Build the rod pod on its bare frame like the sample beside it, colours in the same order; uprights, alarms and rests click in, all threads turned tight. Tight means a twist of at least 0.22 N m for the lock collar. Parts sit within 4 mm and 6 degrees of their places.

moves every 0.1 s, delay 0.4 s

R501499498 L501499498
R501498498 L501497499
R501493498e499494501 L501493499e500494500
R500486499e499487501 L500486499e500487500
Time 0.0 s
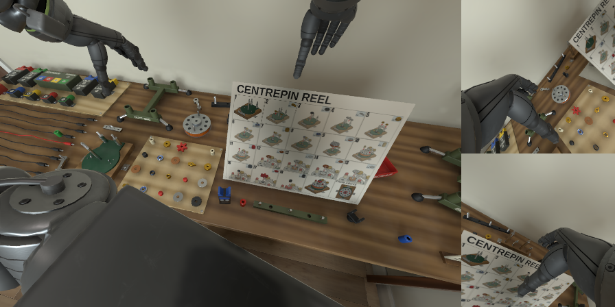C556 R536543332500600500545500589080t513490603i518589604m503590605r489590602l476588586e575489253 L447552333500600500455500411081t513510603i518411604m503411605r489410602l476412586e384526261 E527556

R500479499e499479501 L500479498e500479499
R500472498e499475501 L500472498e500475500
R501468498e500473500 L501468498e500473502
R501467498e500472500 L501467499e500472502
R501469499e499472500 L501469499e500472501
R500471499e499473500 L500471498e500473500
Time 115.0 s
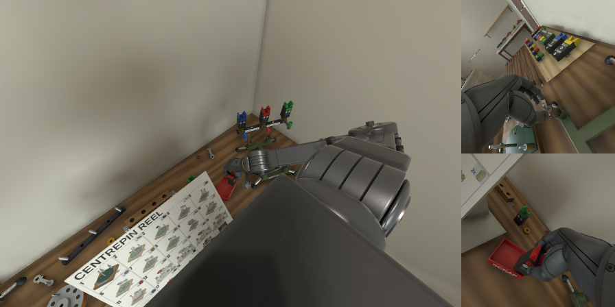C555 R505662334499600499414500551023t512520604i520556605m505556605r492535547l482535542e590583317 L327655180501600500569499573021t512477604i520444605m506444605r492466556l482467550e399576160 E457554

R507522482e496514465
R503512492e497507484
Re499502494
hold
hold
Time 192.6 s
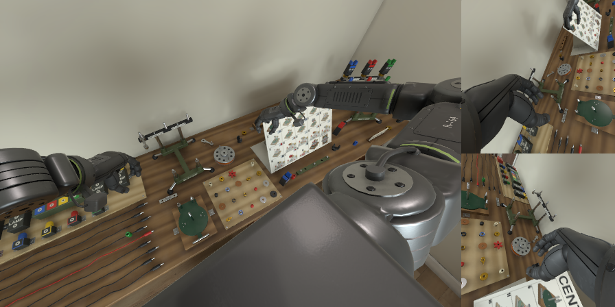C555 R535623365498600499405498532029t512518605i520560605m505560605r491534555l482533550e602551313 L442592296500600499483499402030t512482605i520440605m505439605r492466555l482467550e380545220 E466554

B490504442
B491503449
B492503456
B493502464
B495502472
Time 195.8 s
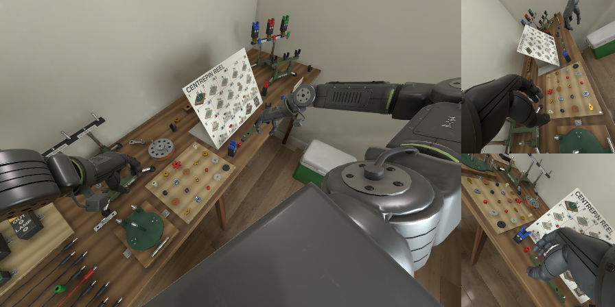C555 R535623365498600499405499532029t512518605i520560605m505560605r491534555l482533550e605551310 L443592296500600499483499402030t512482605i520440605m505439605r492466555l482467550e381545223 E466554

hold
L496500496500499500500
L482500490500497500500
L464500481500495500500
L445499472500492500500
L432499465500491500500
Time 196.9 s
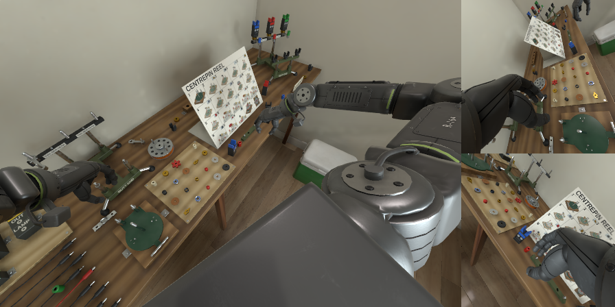C555 R535623365498600499405498532029t512518605i520560605m505560605r491534555l482533550e605551310 L427592288500600500490500400030t512482605i520440605m505439605r492466555l482467550e379546205 E466554

L448500473500492501500
L468500483
hold
hold
hold
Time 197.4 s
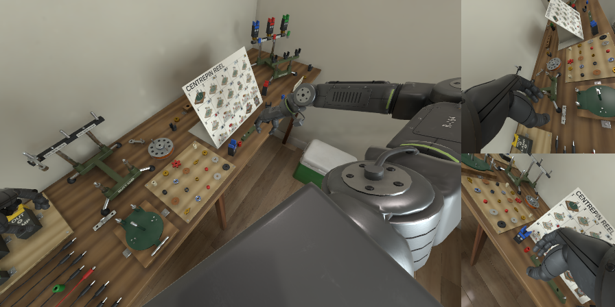C555 R535623365498600499405498532029t512518605i520560605m505560605r491534555l482533550e605551311 L397592274500600500505500400030t512482605i520440605m505439605r492466555l482467550e384550177 E466554

hold
hold
hold
hold
L501499500
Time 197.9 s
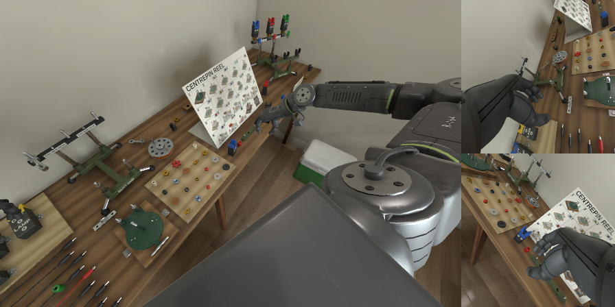C555 R535623365498600499405499532029t512518605i520560605m505560605r491534555l482533550e605551310 L388592270500600500509500400030t512482605i520440605m505439605r492466555l482467550e387550172 E466554

hold
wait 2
R499508514500504500500
R498517532500508500500
R496528553500513499500
R495535566501516499500
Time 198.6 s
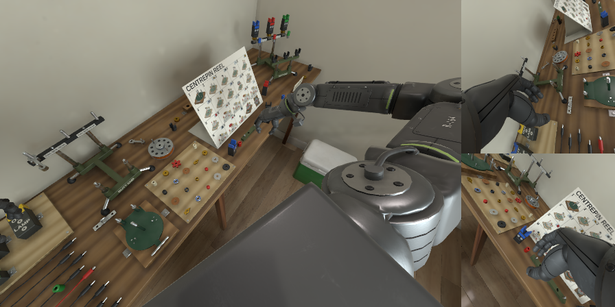C555 R535623365498600499405499532029t512518605i520560605m505560605r491534555l482533550e605551310 L389592270500600500509500400030t512482605i520440605m505439605r492466555l482467550e386550172 E466554

R494540574501518498500
R495542573502518498500
R496542562502516498500
R497538548502513499500
R498526529e466520515
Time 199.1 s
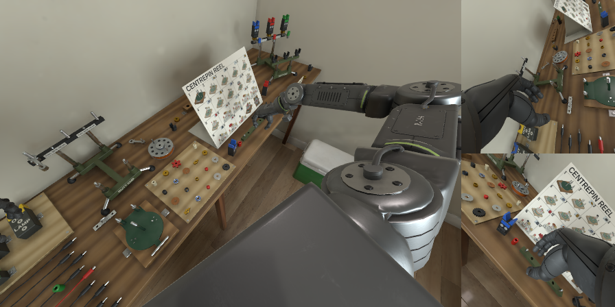C555 R533633382498600498410499544029t512518605i520560605m505560605r491534555l482533550e598558318 L389592270500600500509500400030t512482605i520440605m505439605r492466555l482467550e386550172 E466554

hold
R501504504
hold
hold
hold
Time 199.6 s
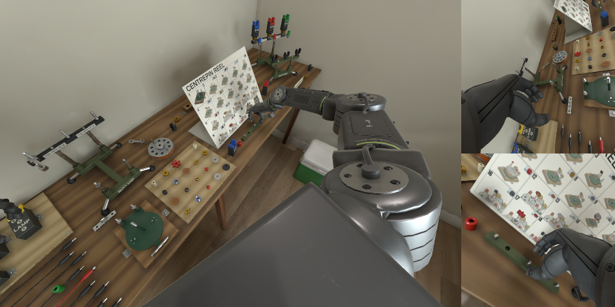C555 R532648403499600499420500560029t512518605i520560605m505560605r491534555l482533550e579572329 L389592270500600500509500400030t512482605i520440605m505439605r492466555l482467550e387550172 E466554

hold
hold
hold
R501499500
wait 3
R499511498
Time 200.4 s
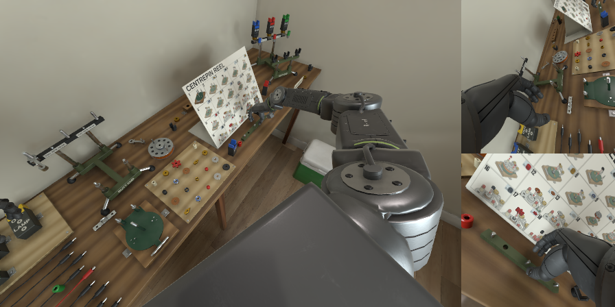C555 R532648404500600500420500560029t512518605i520560605m505560605r491534555l482533550e577572330 L389592270500600500509500400030t512482605i520440605m505439605r492466555l482467550e387550172 E466554

R499521497500501499500
R499526497
R500523498
R500515498500500500500
hold
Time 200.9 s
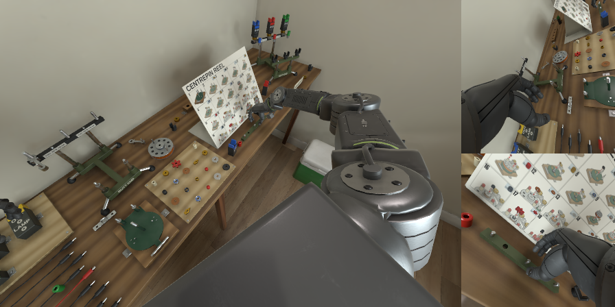C555 R532650405500600500420500560029t512518605i520560605m505560605r491534555l482533550e577573330 L389592270500600500509500400030t512482605i520440605m505439605r492466555l482467550e387550172 E466554

hold
hold
hold
Rt500506500i500495500m500495500
hold
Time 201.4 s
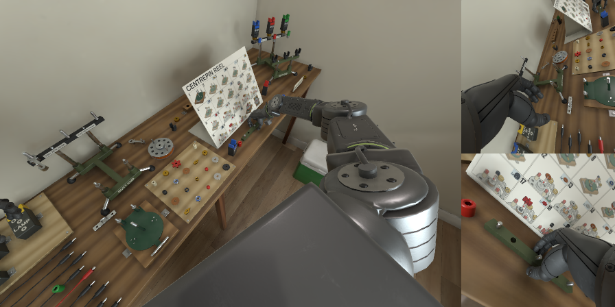C555 R532657404500600500421500561029t512518605i520560605m505560605r491534555l482533550e573578330 L389592270500600500509500400030t512482605i520440605m505439605r492466555l482467550e387550172 E466554

Rt500506500i500495500m500495500
Rt500505500i500494500m500495500
Rt500505500i500495500m500495500
Rt500501500m500497500
Rt501509497i499496498m500496498r500500499l500500499
Rt502519493i499492497m500493496r500500497l500500498
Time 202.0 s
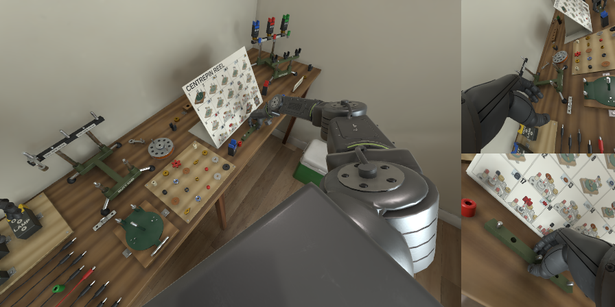C555 R532657404500600500421500561018t512524605i520555606m505555606r491534555l482533550e573578330 L389592270500600500509500400030t512482605i520440605m505439605r492466555l482467550e387550172 E466554

Rt503525490i498489496m500490495l501500498
Rl501501498
Ri498488496m499489495r500500498l501501498
Rr500500498
Rr500500498l500500498
hold
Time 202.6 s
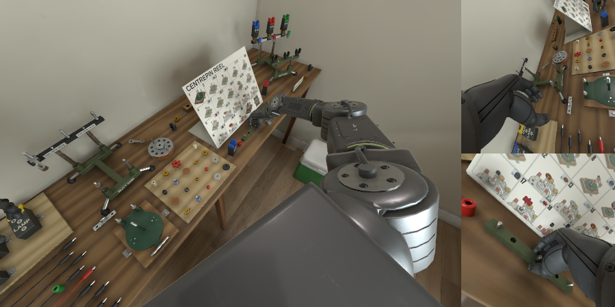C555 R532657404500600500421500561013t513527604i520552605m505553605r492534553l482533548e573578330 L389592270500600500509500400030t512482605i520440605m505439605r492466555l482467550e387550172 E466554

Rr500500498l500500498
hold
R500497499
R500486499r500501498l500501499
R499471498
R498450496
R495435491
R488426482
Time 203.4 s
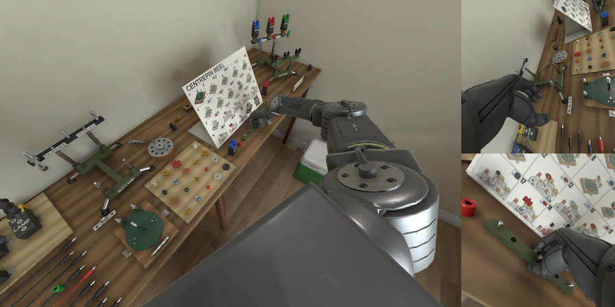C555 R532657404500600500421500561012t513527604i520552605m504552605r492534549l482534544e573578330 L389592270500600500509500400030t512482605i520440605m505439605r492466555l482467550e387550172 E466554

R481426472
R471437458500499500500
R463451447
R456469438499498501500
R452483434e507490496
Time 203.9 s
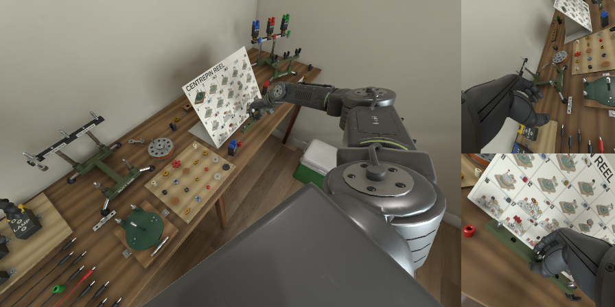C555 R530638402501600500421500561012t513527604i520552605m504552605r492535548l482535544e583567329 L389592270500600500509500400030t512482605i520440605m505439605r492466555l482467550e387550172 E466554

R449492432e499497501
R448497431500499501500e492501506
R445499433500498501500
R442499436
R438499441
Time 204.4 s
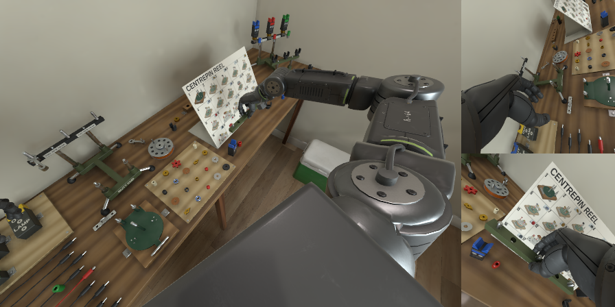C555 R515620382501600500420500560012t513527604i520552605m504552605r492535548l482535544e592558324 L389592270500600500509500400030t512482605i520440605m505439605r492466555l482467550e387550172 E466554

R435499446499499501500t501523490r500501499l500500499
R431499451499498501500
R428498456e431520525
R425498460500498501500e423519521
R423499465e419515516
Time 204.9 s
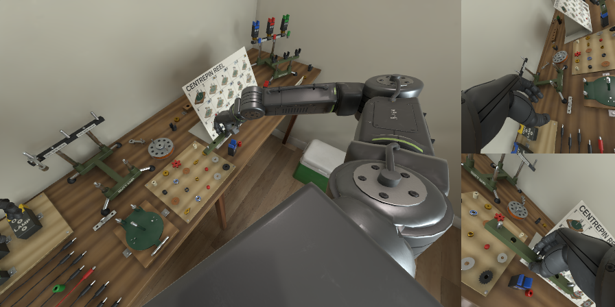C555 R493620355500600501419500558012t513527604i520552605m504552605r492535548l482535544e585561329 L389592270500600500509500400030t512482605i520440605m505439605r492466555l482467550e387550172 E466554

R421498471
R420499475501499501500
R419499479500498500500
R419499481t503522491e417505487
R418498483500498501500e419500481
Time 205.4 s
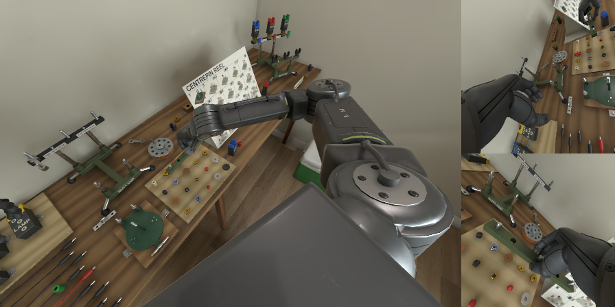C555 R463619338500600500418500557012t512527604i520552605m504553605r492536547l482535543e557569338 L389592270500600500509500400030t512482605i520440605m505439605r492466555l482467550e387550172 E466554

R419498484
R421500485
R426502486501499501500
R441506489
R459509493
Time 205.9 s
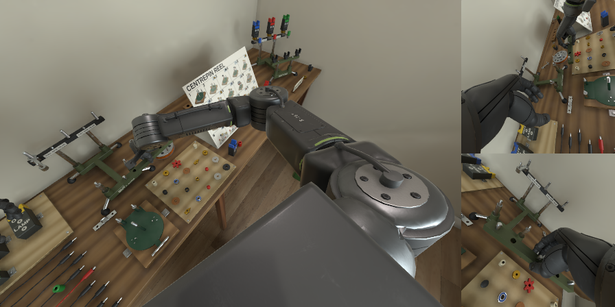C555 R429620329500600500417501555012t512527604i520552605m504553605r492536547l482535543e523572336 L389592270500600500509500400030t512482605i520440605m505439605r492466555l482467550e387550172 E466554

R479508497 L502499500
hold
hold
hold
hold
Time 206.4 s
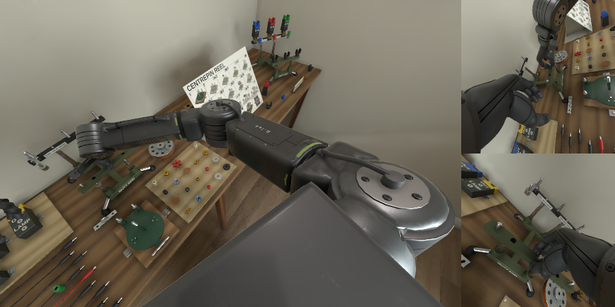C555 R401621323500600500416500554012t512527604i520552605m504553605r492536547l482535543e497572322 L389592270500600500509500400030t512482605i520440605m505439605r492466555l482467550e388550172 E466554

hold
hold
hold
R503499501
hold
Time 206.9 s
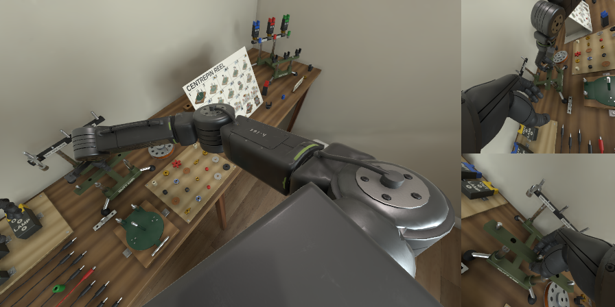C555 R399623323499600500416499554012t512527604i520552605m504553605r492536547l482535543e494573320 L389592270500600500509500400030t512482605i520440605m505439605r492466555l482467550e387550172 E466554

hold
hold
hold
R502499500500500501500
R502501500500501501500
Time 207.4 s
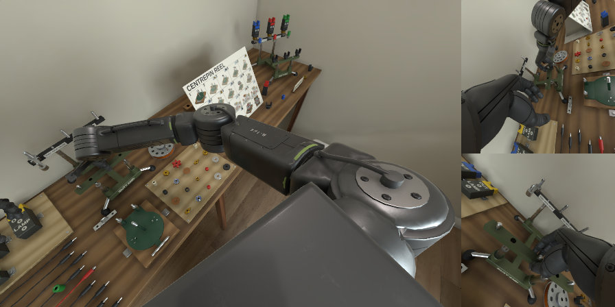C555 R399623323499600500416499554012t512527604i520552605m504553605r492536547l482535543e495573320 L389592270500600500509500400030t512482605i520440605m505439605r492466555l482467550e387550172 E466554

R502503500500502502500
R501504499500502502500
R501505499500502502500
R501505499
R502505500
R502505500t503522491i498487495
R502505500
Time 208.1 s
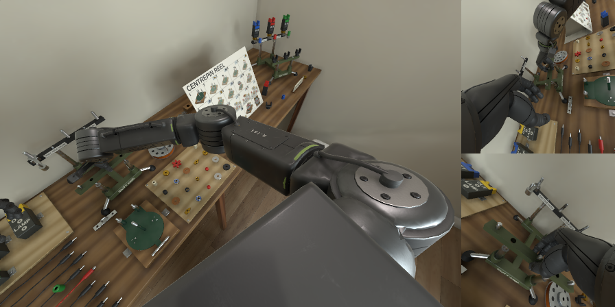C555 R399624323498600500417498556012t512527604i520552605m504553605r492536547l482535543e495574320 L389592270500600500509500400030t512482605i520440605m505439605r492466555l482467550e387550172 E466554

R502505499
R501505499
R501505499
R501505500
R502505500e498500498
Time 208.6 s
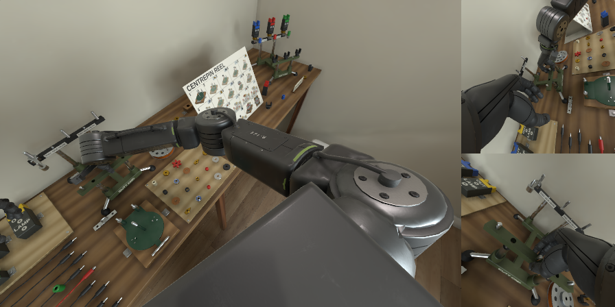C555 R399627323497600500417497556012t512527604i519552605m504553605r492536547l482535543e495575320 L389592270500600500509500400030t512482605i520440605m505439605r492466555l482467550e387550172 E466554

R502504500e498499499
hold
hold
R502500499
hold
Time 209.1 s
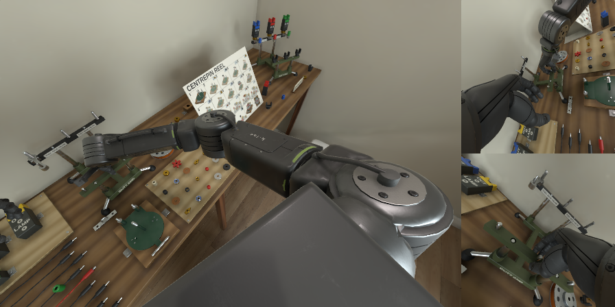C555 R399630323497600500417497556012t512527604i519552605m504553605r492536547l482535543e495577319 L389592270500600500509500400030t512482605i520440605m505439605r492466555l482467550e387550172 E466554

hold
R502500500500499500500t502517494i499490496m500491496
Rt501506498i500497499m500497499
R501500500t500499500i500501500m500501500
R501499500t500499500i500501500m500501500
R501494499500501500500t500499500i500502500m500502500
R502487499t500498500i500502500m500502500
R502479499t500494500i500505500m500506500r500499501l500500501
